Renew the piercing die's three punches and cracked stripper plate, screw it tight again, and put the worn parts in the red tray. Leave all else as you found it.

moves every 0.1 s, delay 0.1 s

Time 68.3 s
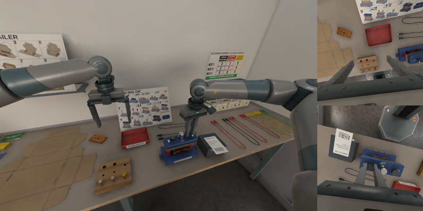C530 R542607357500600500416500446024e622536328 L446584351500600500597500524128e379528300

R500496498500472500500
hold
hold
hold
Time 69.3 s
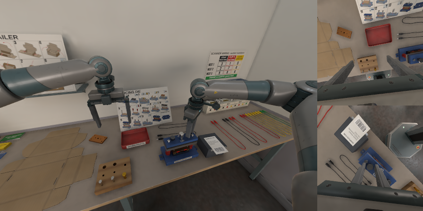C530 R542607357500600500439500421036e622537328 L446584351500600500597500524128e379528300

R500500499500500500500
hold
hold
R499498499500503500500
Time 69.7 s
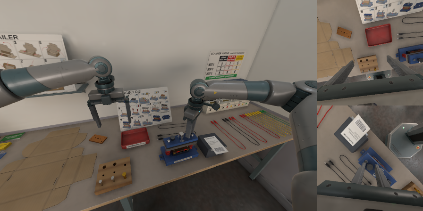C530 R542607357500600500439500421036e622537328 L446584351500600500597500524128e379528300

R499494499500520500500
R498489498500540500500e497491500
R498485498500555500500e497487499
R498483498500562500500e496486499
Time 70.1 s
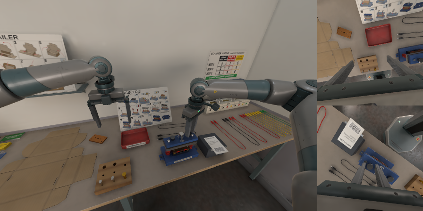C530 R542605357500600500416500445036e622535328 L446584351500600500597500524128e379528300

R498482498500565500500e496486499
R497483498500566500536e495485499
R492487497500566500500
R486492495500566500500
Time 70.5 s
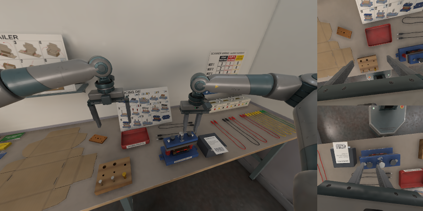C530 R541600357500600500401500514072e621530327 L446584351500600500597500524128e379528300

R481495494500566500500
R479497493500566500500e482486508
R478498493500566500500e481484508
R479500492500562500500e480485508
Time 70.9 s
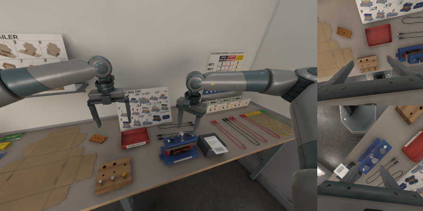C530 R535599355500600500436500577072e616525329 L446584351500600500597500524128e380528300

R483513493500545500500e485496509
R488527495500526500500e489507510
R493539497e493516511
R497542498
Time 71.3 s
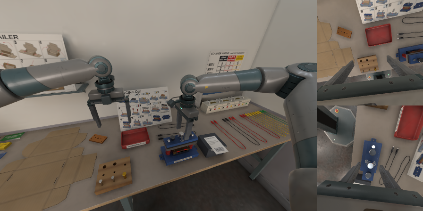C530 R531605354501600500470500595072e612525332 L446584351500600500597500524128e380528300

R498536499
R499527499
R500516499
R500507498501500501460
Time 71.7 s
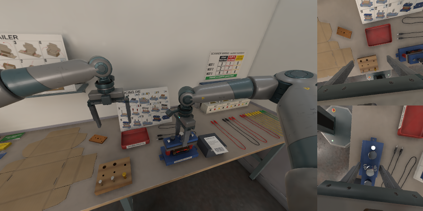C530 R530616353500600500471501596072e611531334 L446584351500600500597500524128e379528300

R500502499501500501460
R500500499501500500460
R500500498500500500490
R500500498500500500490
R500500498500500500490
hold
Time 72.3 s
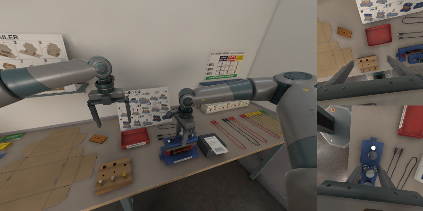C530 R530616354500600500471500596054e611531334 L446584351500600500597500524128e379528300

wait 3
R500488498
R500475498
R502461500500502500500
R507451505501505500500e505478489
R523452517501514500500e514484485
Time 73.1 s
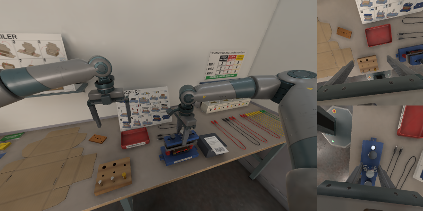C530 R531610353500600499473501596054e612528332 L447584351500600500597500524128e379528299

R539465530501524500500e522493482
R551478540501531500500e528503481
R557488545501534500500e527507482
R558492545501535500500e523507484
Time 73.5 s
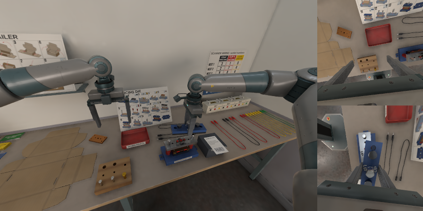C530 R545603364500600499502501600054e621528326 L446584351500600500597500524128e379528299

R558491544501536499500e519507487
R558490544501536499500e515506489
R558491544501536499500e511505492
R558494544501537500500e507507496
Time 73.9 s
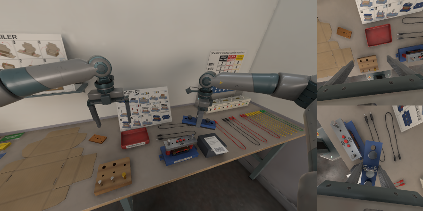C530 R564603379500600499541501591054e627531322 L446584351500600500597500524128e379528299

R557498544501537500500e503506499
R556505543501535499500e500508502
R554512542502532499500e496510507
R552520540502531499500e494514510
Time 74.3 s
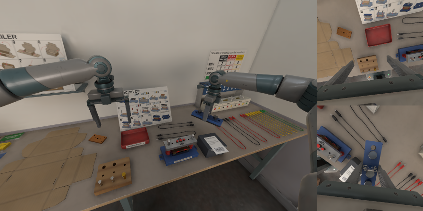C530 R582607393499600499573501569054e628534321 L446584351500600500597500524128e379528299

R548526537502531499500e491515513
R539531530501526499500e489517514
R529533522501518499500e489518514
R517535514501510500500e490518513
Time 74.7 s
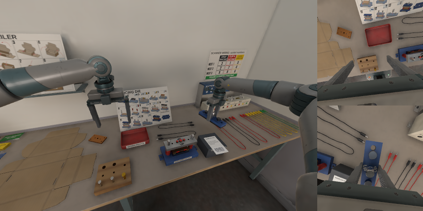C530 R597621404500600499591501543054e626540324 L446584350500600500597500524128e378528299

R508537507e491518512
R502537503e492516509
R499536500
R498527500
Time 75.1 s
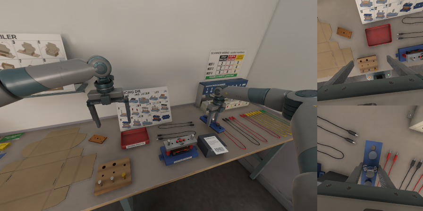C530 R598635406499600500592501540054e625545326 L446584350500600500597500524128e378528299

R498518499
R498506499
R498504499501500499514
hold
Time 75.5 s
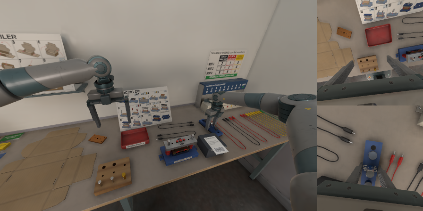C530 R598641406499600500592500540068e624548327 L446584350500600500597500524128e378528299

hold
hold
hold
hold
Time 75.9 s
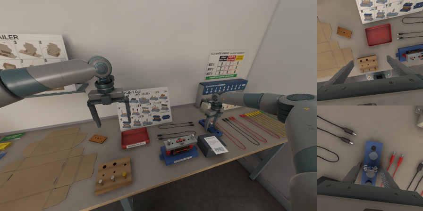C530 R598641407500600500592500540068e624549328 L446584351500600500597500524128e379528300

hold
hold
hold
hold
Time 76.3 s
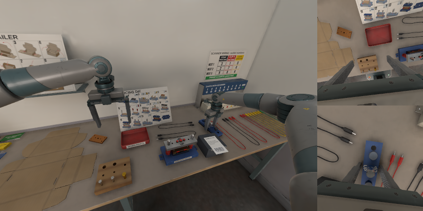C530 R599641407500600500592500540068e624549329 L446584351500600500597500524128e379528300

R500486498 L513503499500507500500
R499470498 L528507499500516500500
R499452498 L545512499500525500500
R500443497500498500500 L556514499500531500460
R500444490500488500500 L563516500500535500460
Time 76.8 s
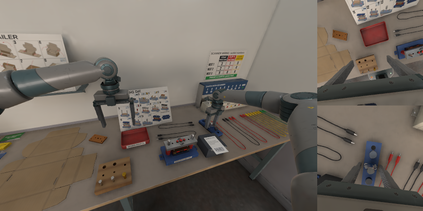C530 R599632407500600501592500540068e626544327 L456586351500600499600500507128e387530306

R499451482500477500508e511481487 L565517500501537500460e550511528
R499461474500467500500e515485483 L566518499501537499460e552512527
R500467470499462500500 L566518499501537499460e553511524
R500471467499460500500 L566518499500537499480
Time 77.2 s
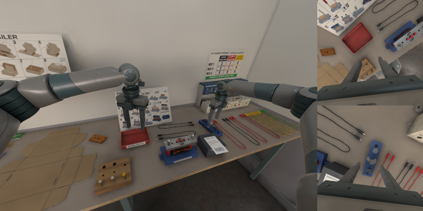C530 R598617401500600501579499562076e631539321 L476592351499600500594500467039e403533314

R500472467499459500500 L566518499500537499500
R500473467499458500500 L566518500500537500500
R500473467499458500500 L567518499501537500500
R500473467499458500500 L566518499501537499500
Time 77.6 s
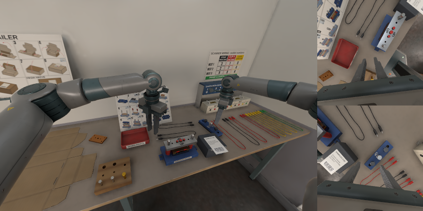C530 R599609391500600501543499590076e637538313 L497598352499600499573500432030e422538321

R500473467500459500500 L565517499501536499500
R500473467500459500500e513498482 L558519499501533499500e557514506
R500474469500461500500e512498483 L549521499501528499500
R500479473499467500500e508498488 L533527499501519499500
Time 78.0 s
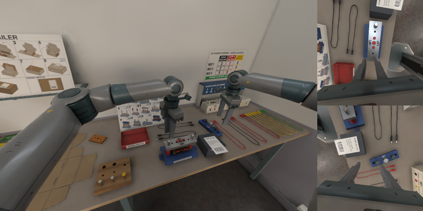C530 R599601381500600501498499600076e642538306 L518604352499600499541500409030e440543323

R499484480499475500500 L519531499
R499490487 L507529500
R498494493499493500500 L502523500
L500514499
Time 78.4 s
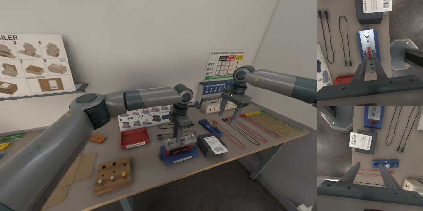C530 R599596375500600501472499596076e644538303 L524614352500600500530500404030e444548324

R499498498 L500506499501500500470
hold
L499500499
hold
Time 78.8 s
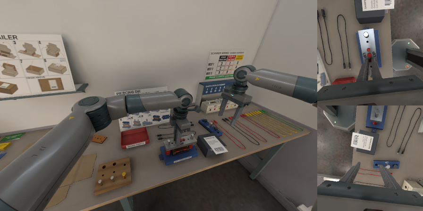C530 R599596375499600500471500596076e644538304 L524616352500600500529500404011e444549324

hold
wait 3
R498498499
hold
L499500499500500500500
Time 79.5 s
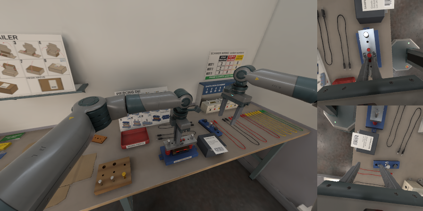C530 R598596375499600500471500596076e644538304 L524616352500600500529500404011e444549324

hold
hold
L499489499
L499477499
L499465499
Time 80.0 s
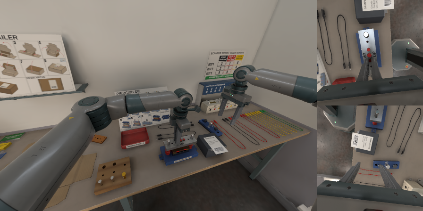C530 R598596375499600500471500596076e644537304 L524614352500600500529500404011e444548324

L499458499
L497452500e504472496
L493449503501500499500e500470496
L479459512502500494500e474481497
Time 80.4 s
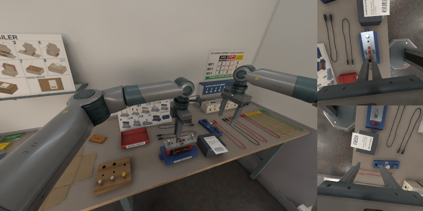C530 R598596375499600500471500596076e644537304 L524600353500600500529500404011e444540323

L464473522503500488500
L451487530505500483500
L446494534505500481500
L445498535506500481500
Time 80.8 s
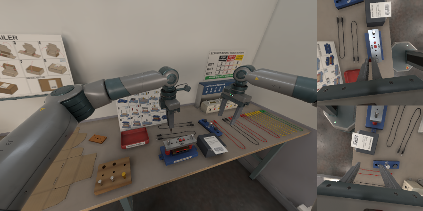C530 R598596375499600500471500596076e644537304 L511594361515599505529500404011e425541322

L445501535506500481500
L446507534506500482500
L446513534505500482500e440536482
Re499502502 L448521532505500483500e447540481
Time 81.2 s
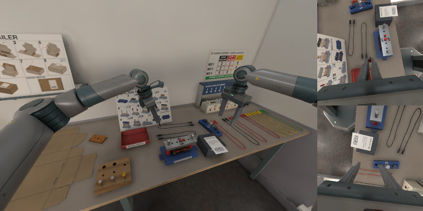C530 R599595375499600500471500596076e645537304 L492596374537592511529499404011e403551317

L450528531505500484500
L452533530506500485500
L453537529506500485500
L455538527505499485500
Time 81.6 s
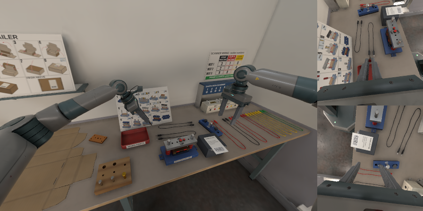C530 R599596375499600500471500596076e645538304 L479605383551585515529500404011e389565311

L458539525505499486500
L469536518504499490500
L480531511
L491520504
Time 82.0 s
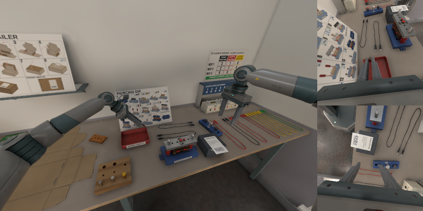C530 R599595375500600500471500596076e645538304 L468617390561577519529500404011e383578305

L496510501500500499500
hold
hold
hold
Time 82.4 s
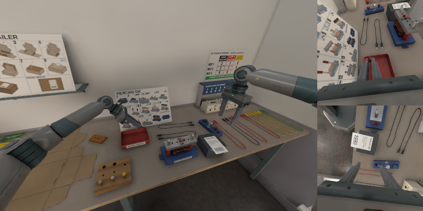C530 R599596375499600500471500596076e645538304 L467620390562576518529500404011e383580305

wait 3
L499497498
hold
hold
L499498498
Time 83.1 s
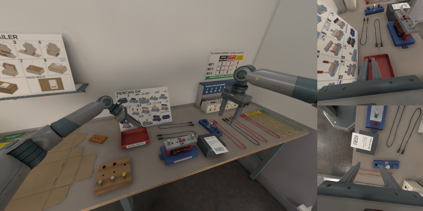C530 R599596375499600500471500596076e645538304 L467620390562576518529500404011e383580304

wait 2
L500508498
L500517497e501507498
L500525496
L499526496
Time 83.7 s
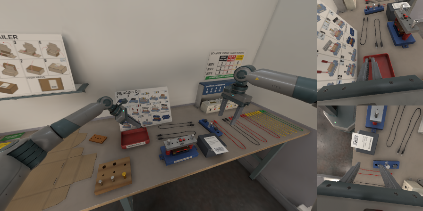C530 R599596375499600500471500596076e645538304 L467623390562576518529500404011e383582304

L500523496
L500517497
L500510498
L500505499501500500513
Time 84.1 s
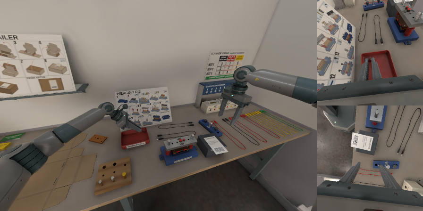C530 R599596375500600500471500596076e645538304 L467630389562576518529500404011e383586303

L499501499
hold
L499499499500500500500
hold
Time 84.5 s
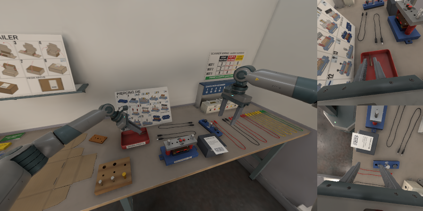C530 R599596375499600500471500596076e645538304 L467631389562576519529500404024e383586303

hold
hold
L505487495500500502500
L513475491499500504500
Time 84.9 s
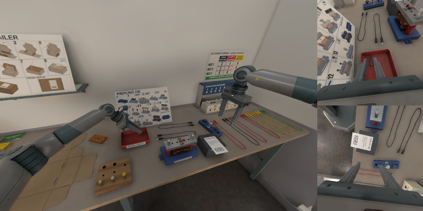C530 R599596375499600500471500596076e645538304 L468631389561577519529500404024e383586303

L525465484498500508500
L536461478497500511500
L543460474496500513500
L546459473496500514506e532453526
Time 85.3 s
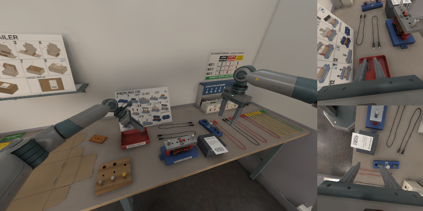C530 R599596375500600500471500596076e645538304 L476621384555582517529500404024e387576308

L547461472495500515500
L549464471495500515500
L551472468495500516500
L553480467495500517500
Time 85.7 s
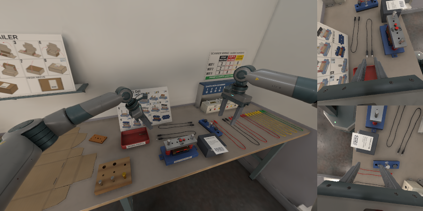C530 R599596375500600500471500596076e645538304 L491609376541590513529500404030e400561316

L555488466495500518500
L557494466494500518500
L557497465494500518500
L557499465495500518500e584476509
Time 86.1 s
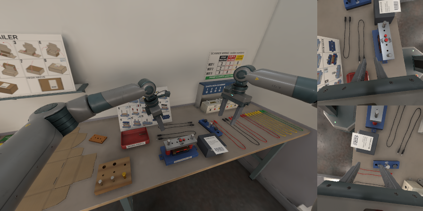C530 R599596375500600500471500596076e644538304 L509605366522597507529500404030e422551322

L555502466495500517500e585480504
L550506469496500516500
L536517477497500512500
L521526486
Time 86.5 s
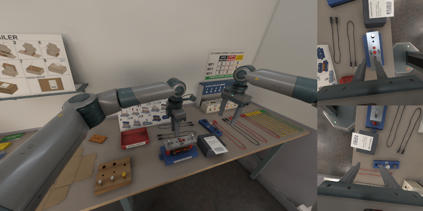C530 R598596375499600500471500596076e644538304 L528607355502600501529500404030e447546323

L508528493
L502523497
L500514498
hold
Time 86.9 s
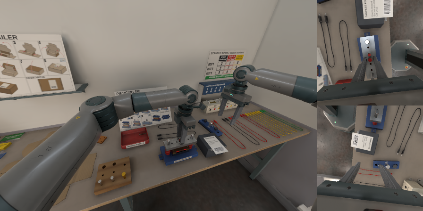C530 R598595375500600500471500596076e644538304 L530615353500600500529500404030e450550323

hold
hold
L499500499500500499470
hold
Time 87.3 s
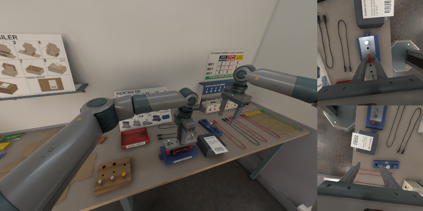C530 R598596375499600500471500596076e644538304 L530616353500600500529500404030e450551323

hold
hold
hold
hold
L499488499
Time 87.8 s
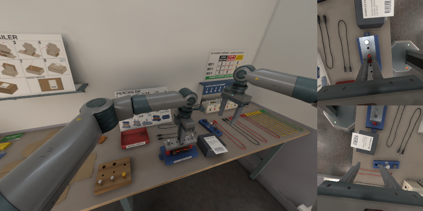C530 R598596375499600500471500596076e644538304 L530616354500600500529500404015e450551323

L499476499
L499464499
L499458498e505474497
L497452499
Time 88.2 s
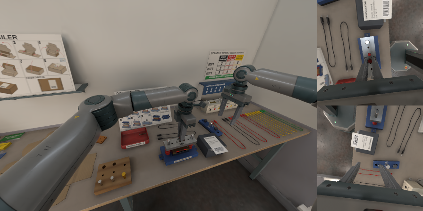C530 R598596375499600500471500596076e644538304 L530607354501600500529500404015e450546323

L492449502
L478459509502500494500
L461474517504500488500
L448488523505500483500
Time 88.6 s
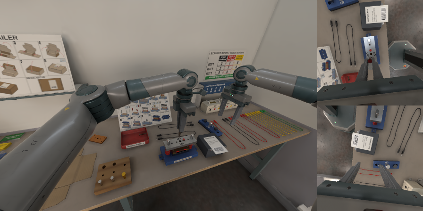C530 R598596375499600500471500596076e644538304 L524594356505600502529501404015e442539323

L441494526505500481500
L439497527505500481500
L440498527505500481500e420528487
L441502527506500481500e423532482
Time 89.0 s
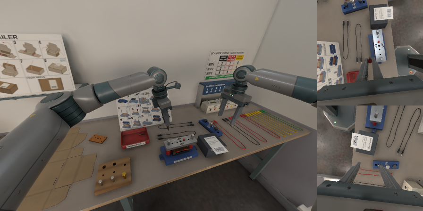C530 R599596375499600500471500596076e644538304 L504593366528596508529500404015e416547321

L442508527506500481500e429537479
L443518525505500482500e437544477
L446526524505500484500e446546476
L449534522505500485500e452547474
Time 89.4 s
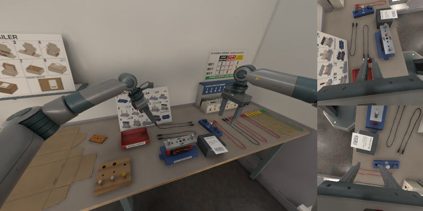C530 R599595375499600500471500596076e645538304 L489598374545589513529499404015e394559314

L452539521505500486500e459549473
L454542520505500486500
L458543518504499487500
L468539513503499490500
